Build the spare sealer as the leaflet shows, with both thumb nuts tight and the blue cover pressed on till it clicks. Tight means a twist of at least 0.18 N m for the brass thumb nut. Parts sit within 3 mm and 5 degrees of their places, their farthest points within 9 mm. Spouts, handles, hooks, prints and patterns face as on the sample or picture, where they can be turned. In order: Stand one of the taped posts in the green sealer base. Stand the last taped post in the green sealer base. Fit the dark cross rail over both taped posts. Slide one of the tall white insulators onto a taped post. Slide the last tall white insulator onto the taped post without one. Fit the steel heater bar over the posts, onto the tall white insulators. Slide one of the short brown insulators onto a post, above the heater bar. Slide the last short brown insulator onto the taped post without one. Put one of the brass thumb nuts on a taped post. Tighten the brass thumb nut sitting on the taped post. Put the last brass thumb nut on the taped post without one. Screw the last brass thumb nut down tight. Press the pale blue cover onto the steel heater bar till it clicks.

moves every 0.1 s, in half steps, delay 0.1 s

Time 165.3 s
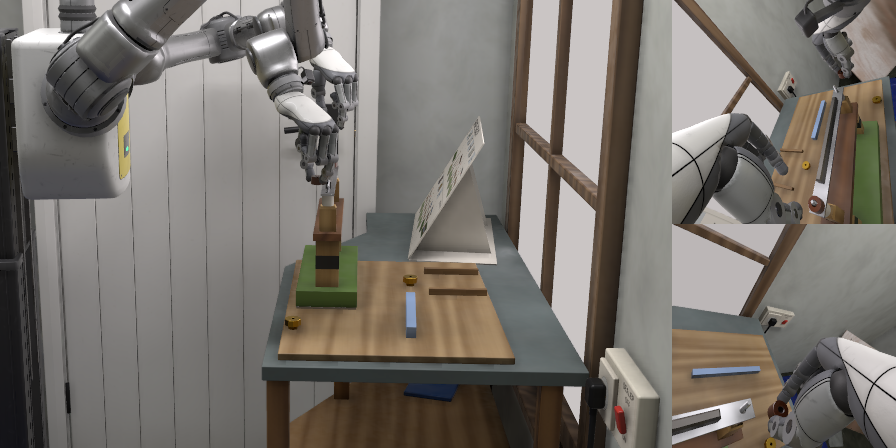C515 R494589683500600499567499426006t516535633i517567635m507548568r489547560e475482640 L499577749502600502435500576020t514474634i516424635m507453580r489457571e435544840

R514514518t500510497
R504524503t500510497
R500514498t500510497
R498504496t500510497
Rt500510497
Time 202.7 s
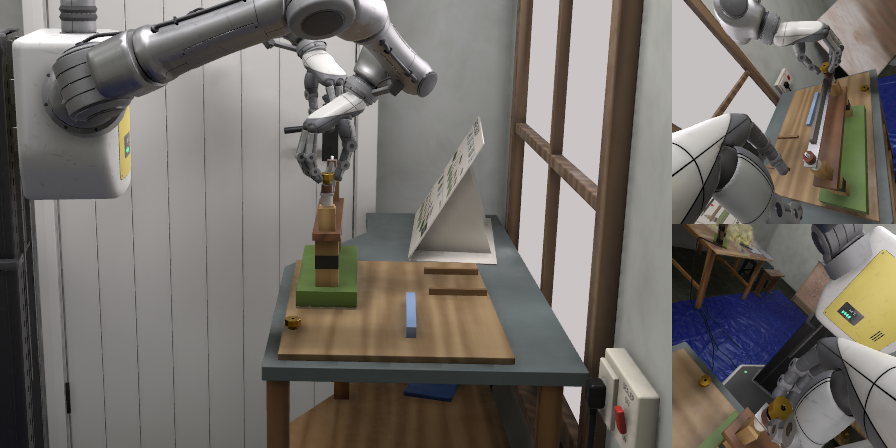C515 R498592689500600500401500485021t516533633i525569635m507570635r489565631e492513626 L495580767500600500437500578020t514474634i516424635m507453580r489457571e418542848

R498502496502608500500t501515496
R498502496502608500500t501515496e465492414
R496504499502608500500t501515496
R496502499502608500500t501515496
R496502497502608498500t501515496
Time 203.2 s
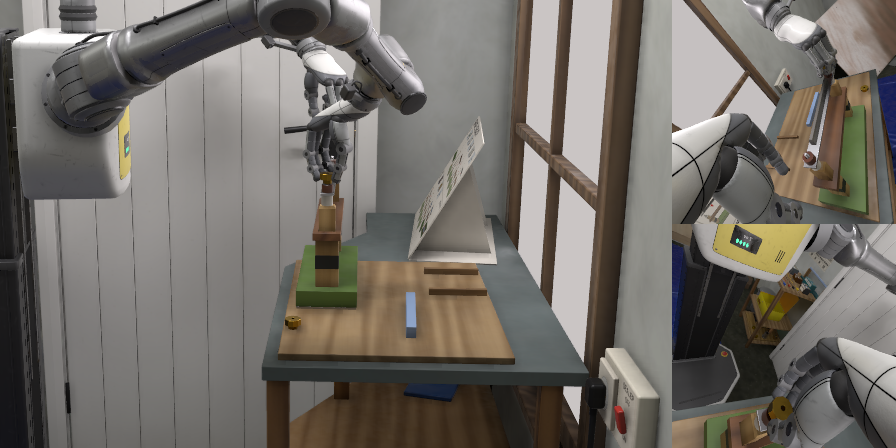C515 R498592689499600499432500574021t516532634i525569635m507569635r489565631e485512604 L495580766500600500437500578020t514474634i516424635m507453580r489457571e418542848

R496504499502606498500t501515496e446454452
R496502499502588498500t501515496
R496502499502566498500t500512497i499493498m500496499
R496502499502536498500t500505499i500497500m500498500
Rt500499500i500501500m500501500
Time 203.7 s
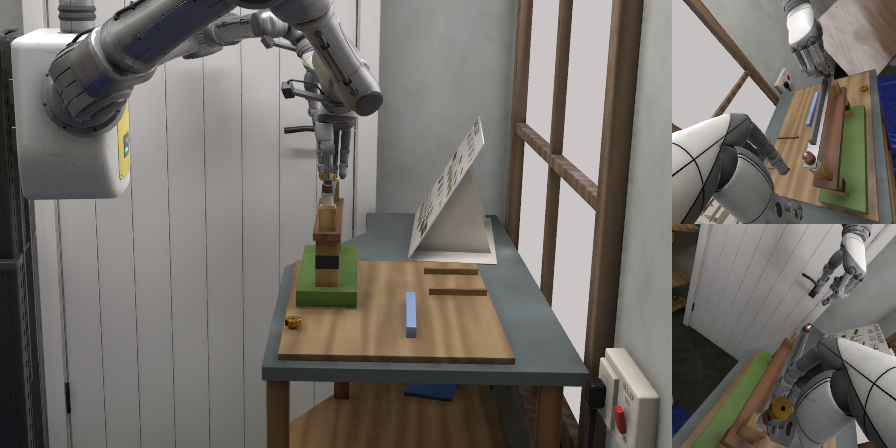C515 R498592689499600500503500600021t516532634i525569635m507570635r489565631e473501594 L495580766500600500437500578020t514474634i516424635m507453580r489457571e418542848

Rr500501500
Ri500501500r500502500
Rt500499500i500501500m500501500
Rt500498500i500503500m500503500r500503500
R498502500t499496500i500504500m500504500r500504500
Rr500504500
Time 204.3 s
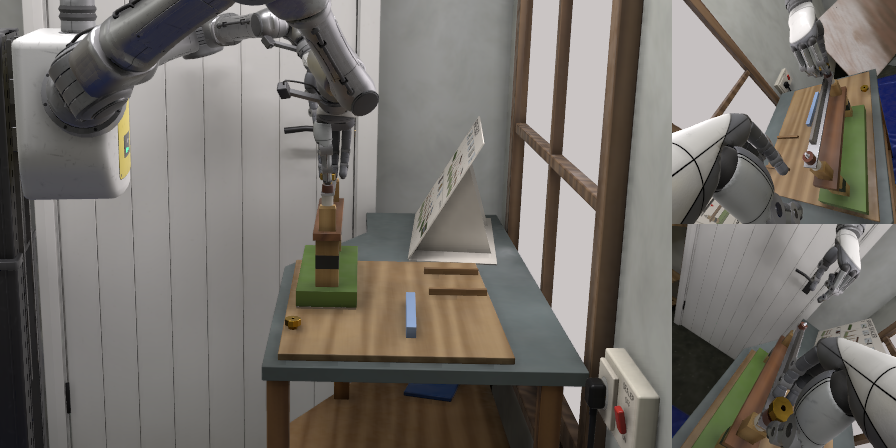C515 R498592689500600500505500600026t515530634i526571635m507572635r489567631e472500594 L495580766500600500437500578020t514474634i516424635m507453580r489457571e418542848

Rr500506500
R498502498500490500500i499501500r500506500
R498502498500470500500
R498502498500444500500
R498502498500416500500
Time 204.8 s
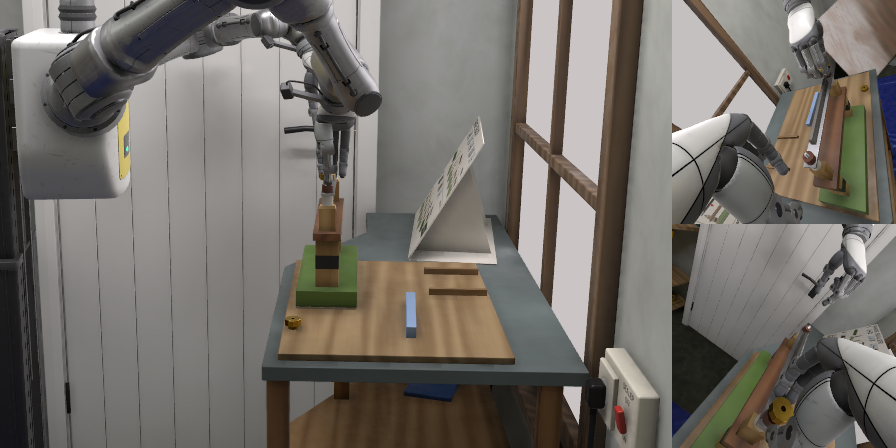C515 R498592689500600500495500600032t515527634i525575635m507575635r489575631e473502594 L495580767500600500437500578020t514474634i516424635m507453580r489457571e418542848

R498502500500398500500
R498502500500392500500e557534568
R498502502498390500500
R496502502498390500500
R496502500498392500500
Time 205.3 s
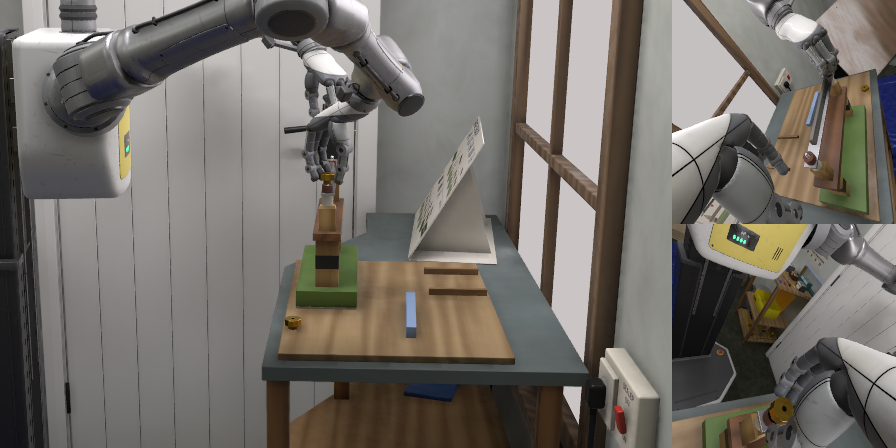C515 R498592689500600500421500561032t515527634i525575635m507575635r489576631e485513605 L495580766500600500437500578020t514474634i516424635m507453580r489457571e418542848

R498502498498392500500e532504597
R498502498498390500500
R496500500498390498500
R496500500498392498500
R498502498498392498500e503482574
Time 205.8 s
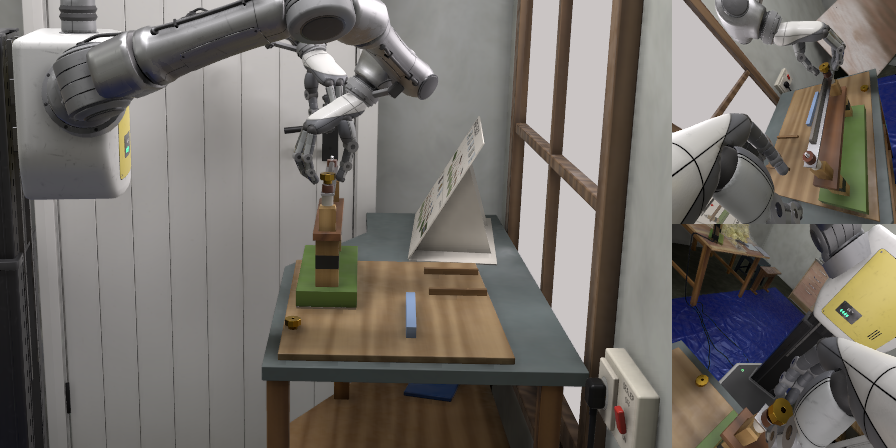C515 R498592689499600501402500478032t515527634i525575635m507575635r489576631e493515626 L495580767500600500437500578020t514474634i516424635m507453580r489457571e418542848

R498502498498390498500
R498500498498390498500
R498500498498390498500
R498502498498390498500e487466522
R498502498500390498500
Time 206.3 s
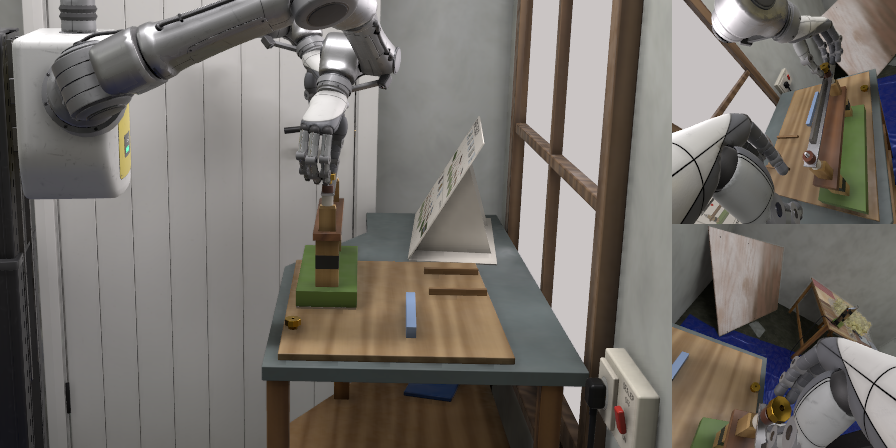C515 R498592689499600501464501407032t515527634i525575635m507575635r489576631e493510639 L495580767500600500437500578020t514474634i516424635m507453580r489457571e418542848

R498500498500390498500
R498500496500390498500e481468474
R500500496500392498500
R498500496500392498500
R498500498500392500500e479482424
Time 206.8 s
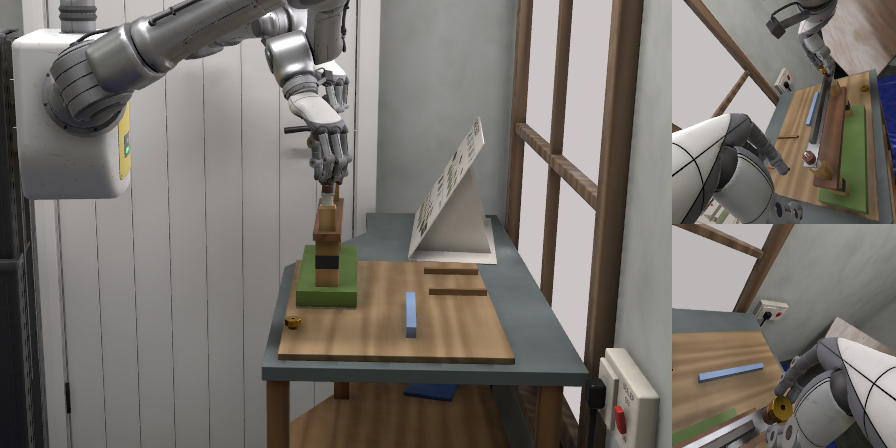C515 R498592689499600500565500424032t515527634i525575635m507575635r489576631e488502635 L495580767500600500437500578020t514474634i516424635m507453580r489457571e418542848

R498502498502392500500
R498500498502392500500
R498500496502402500500t500503500i500497500m500497500r500498500e468508391
R498500496502422500500t501505500i500495500m500494500r500494500
R498502496502448500500i500495500m500495500r500491500
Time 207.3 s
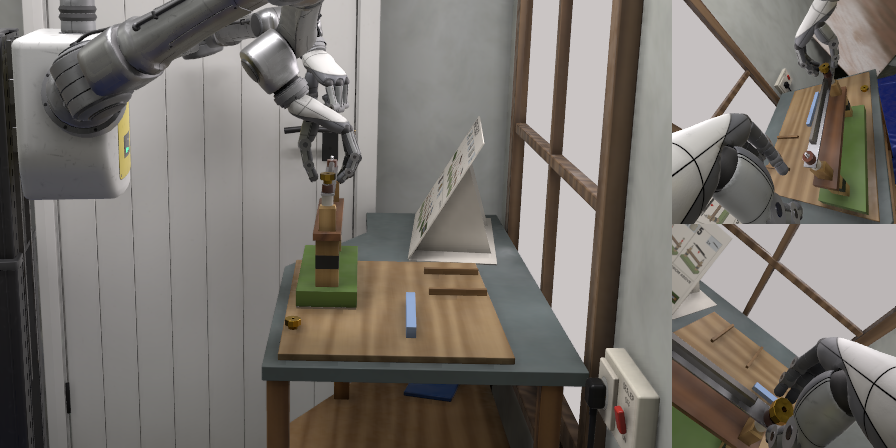C515 R498592689500600499600500509032t515527634i525575635m507575635r489575631e482501612 L495580767500600500437500578020t514474634i516424635m507453580r489457571e418542848

R498502498502474500500t501504500i500495500m500495500r500496500
Rt500499500i500495500m500499500r500496500
Rt500502499i500498499r500497500
Rt501509498i499496498m500498499
R496502499502512500500t501516496i499494498m500496499
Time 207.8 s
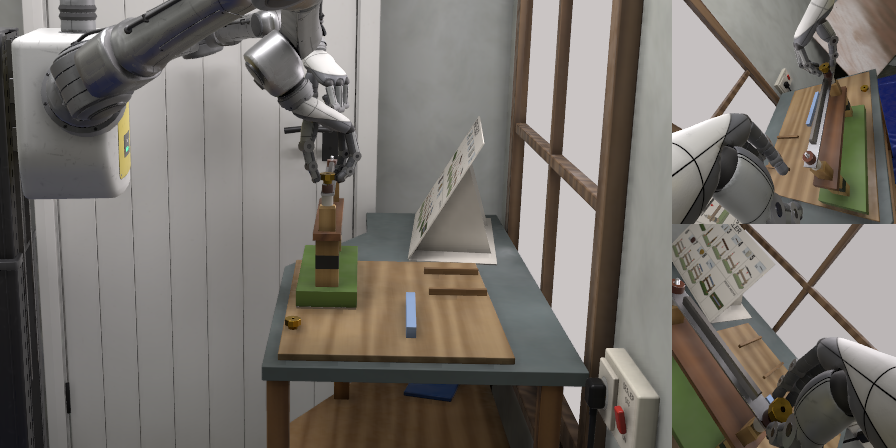C515 R498592689500600499594500533024t515529634i525569636m507570636r489568631e479503603 L495580767500600500437500578020t514474634i516424635m507453580r489457571e418542848

R498502498502532502500t501512498i499495499m500497499
R498502500500556502500t501511497i499493498m500496498r500499500e519486560
R498502500500584502500t500511497m500495498
R498502500498602500500t501512496i499491497
R498502500498608500500t501515496e528496609
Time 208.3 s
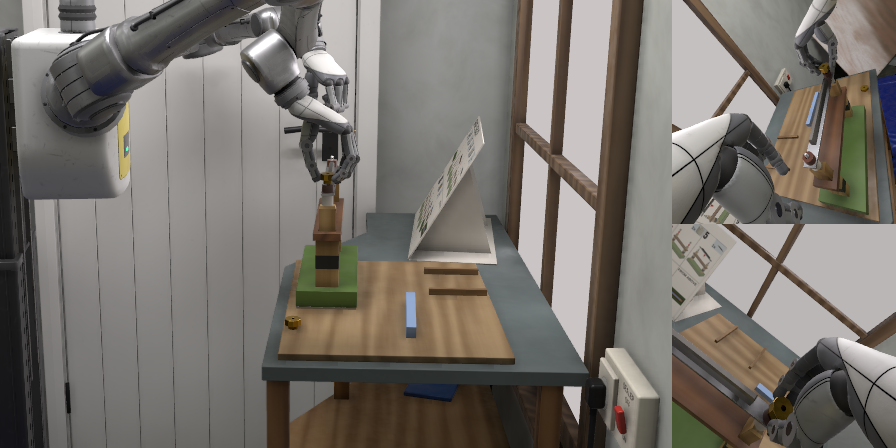C515 R498592689499600501600501495021t516532634i524569635m507570635r489565631e483501614 L495580766500600500437500578020t514474634i516424635m507453580r489457571e418542848

R498502498498608498500t501516495m499494498
R498502498498610498500t501515496i499491498
R498502498498610500500t501515496
R498502496498610502500t501515495e516526544
R498502496500608502500t501515495
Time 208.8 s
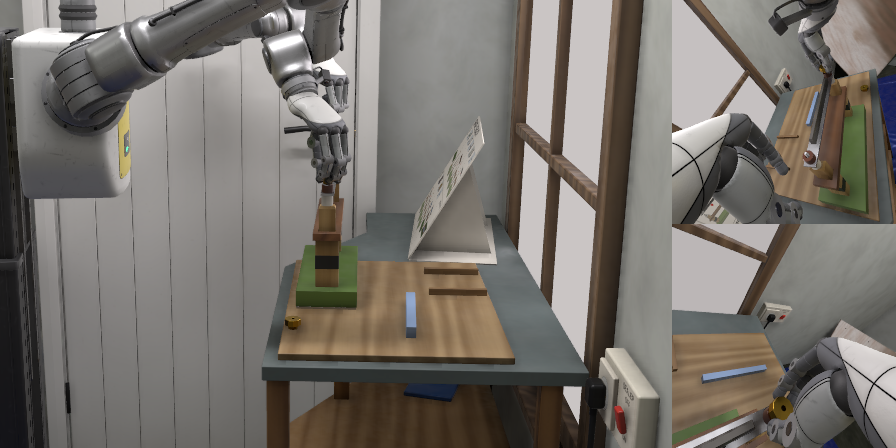C515 R498592689500600501560500420021t516532634i525569635m506570635r489565631e490504636 L495580767500600500437500578020t514474634i516424635m507453580r489457571e418542848

R498502498500608500500t501515496
R498502498500608500500t500515496
R498502498500608500500t500514496e512528486
R498504496500608500500t500515496
R498504496500608500500t500515496
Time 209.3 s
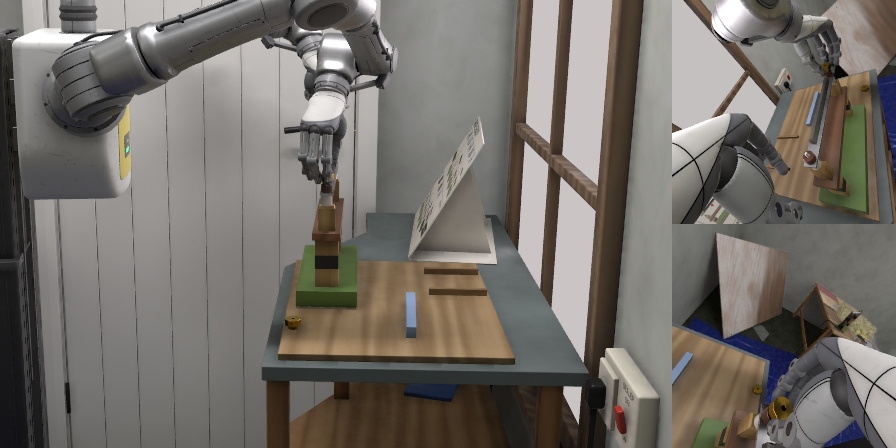C515 R498592689500600500458500409021t516532634i525569636m506570635r489565631e493511638 L495580767500600500437500578020t514474634i516424635m507453580r489457571e418542848

R500502496502608500500t500515496e502518447
R500502496502608500500t500515496
R498504496502608500500t500515496
R498504496502606500500t500515495
R498504496502606500500t500515495e475498414
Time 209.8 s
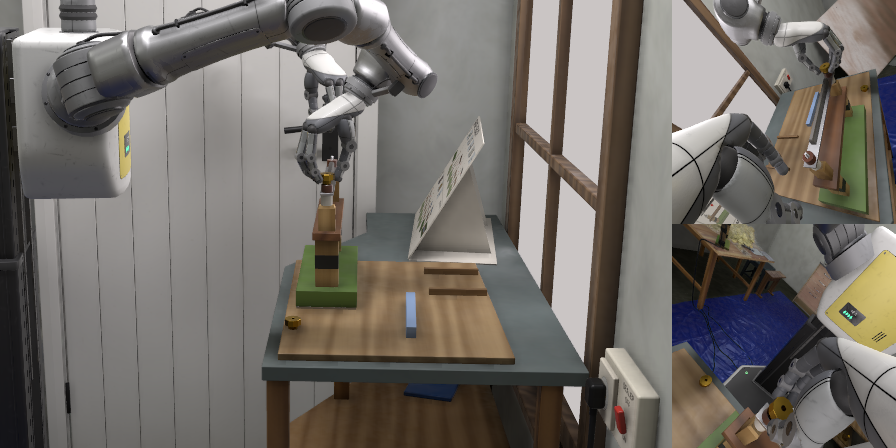C515 R498592689500600499401500484021t516532634i525569636m506570635r489565631e493516624 L495580767500600500437500578020t514474634i516424635m507453580r489457571e418542848

R498504496502608500500t500515495
R498502496502608500500t500515496
R498502496502608500500t500515496
R498504498502608498500t500515496e449474426
R496504499502608498500t500515496
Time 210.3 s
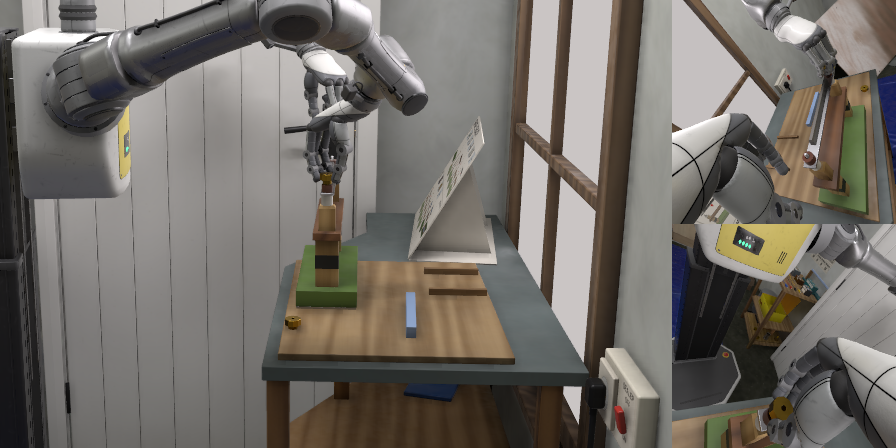C515 R498592689499600499424500565021t516532634i525569636m506570635r489565631e484513602 L495580767500600500437500578020t514474634i516424635m507453580r489457571e418542848

R496502499502598498500t499515496
R496502499502576498500t499515496
R496502499502550498500t500508498i499495499m500497499
R496502499502522498500t500501500i500499500m500499500
Rt500499500i500501500m500501500r500501500
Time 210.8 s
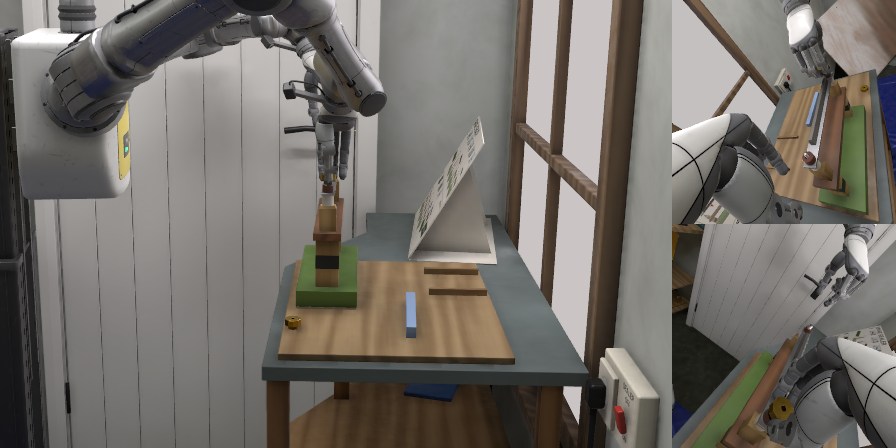C515 R498592689499600500501500600021t516532634i525569636m506570635r489565631e473503593 L495580766500600500437500578020t514474634i516424635m507453580r489457571e418542848

hold
Rt500499500i500501500m500501500r500502500
Ri500501500m500501500r500502500
Rt499496500i500504500m500505500r500505500
Rm500504500r500504500
Ri500504500r500504500
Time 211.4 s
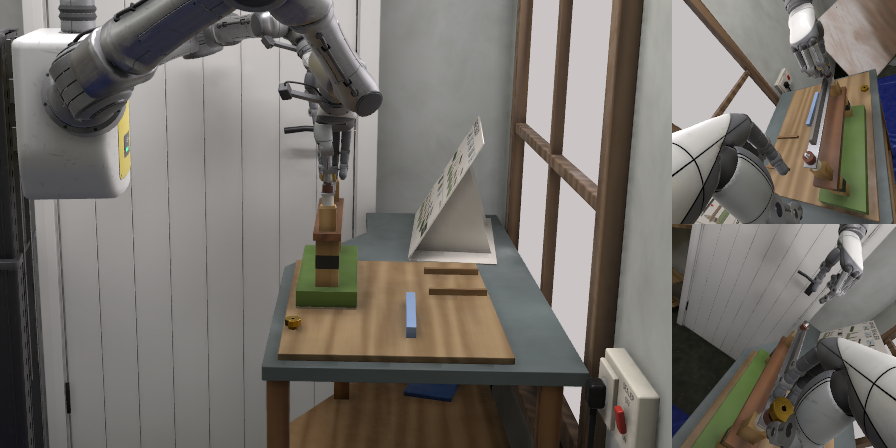C515 R498592689500600500503500600026t515529634i525572636m506572635r489567631e473502593 L495580766500600500437500578020t514474634i516424635m507453580r489457571e418542848

R498502498500498500500t500499500r500506500
R498502498500480500500
R498502500500456498500
R500502500500426498500e536544518
R500502500498402500500
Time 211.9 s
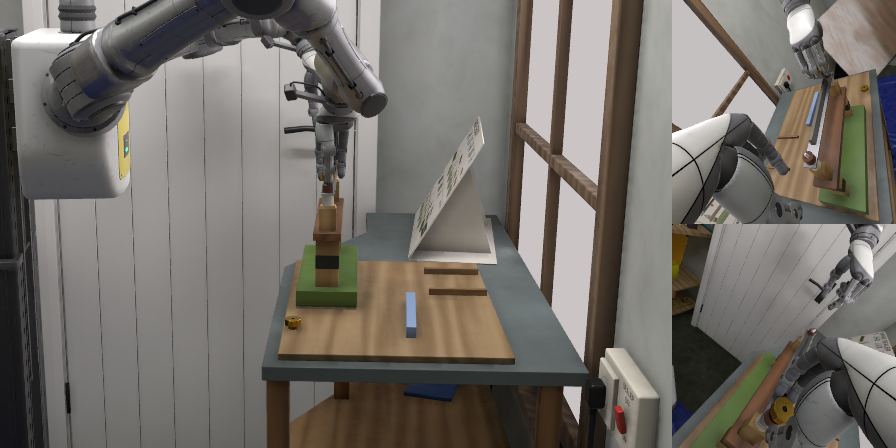C515 R498592689500600500488500599033t515526634i525576636m506575635r489575631e475506593 L495580766500600500437500578020t514474634i516424635m507453580r489457571e418542848

R498502500498390502500
R498500500500388502500
R498500500500386500500
R496502500498386500500e544510599
R496502500498388500500
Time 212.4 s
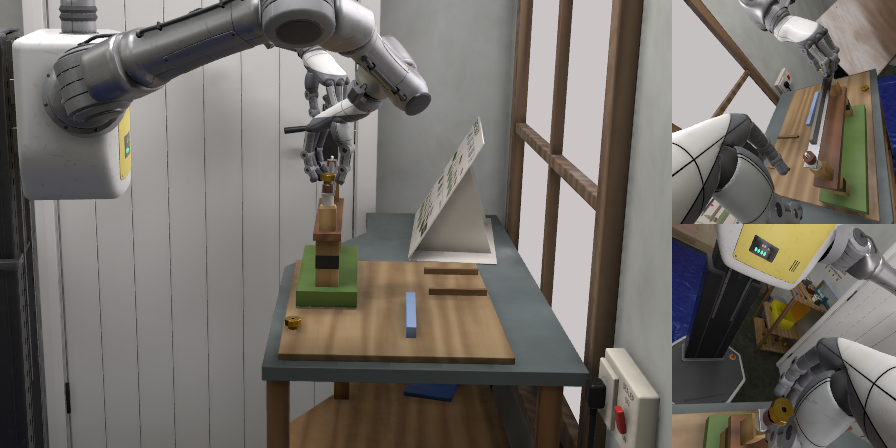C515 R498592689500600501412500548033t515526634i525576636m506575635r489575631e487516607 L495580766500600500437500578020t514474634i516424635m507453580r489457571e418542848

R498500500498388500500
R498500498498386498500e520492594
R498500498498386498500
R498500498498386498500
R498502498498388498500
